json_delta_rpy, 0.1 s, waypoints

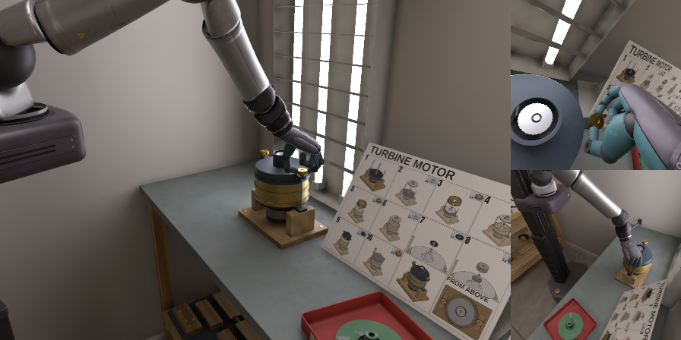R 615 -253 187, 0 0 -100, 66 -75 0, 11, tips 17 28 107, 18 63 109, 6 44 63, -10 41 57, -22 41 51. Base. Camera -192 -754 572, 72 59 -37, 63 -78 -1

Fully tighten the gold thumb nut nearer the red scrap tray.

{"arm": {"position": {"x": -0.7, "y": 1.4, "z": -0.9}, "rotation": {"roll": 0.1, "pitch": 0.0, "yaw": -14.4}, "grip": 0.00, "thumb": {"thumb_x": 2.8, "thumb_y": 19.3, "thumb_z": -10.1}, "index": {"index_x": 5.8, "index_y": -24.4, "index_z": -16.7}, "middle": {"middle_x": 0.0, "middle_y": 0.3, "middle_z": -0.1}, "ring": {"ring_x": 0.5, "ring_y": -0.5, "ring_z": 0.4}, "little": {"little_x": 0.3, "little_y": 0.3, "little_z": 0.0}}, "base": {"forward": -0.2, "left": 0.0, "turn_left": 0.0}}
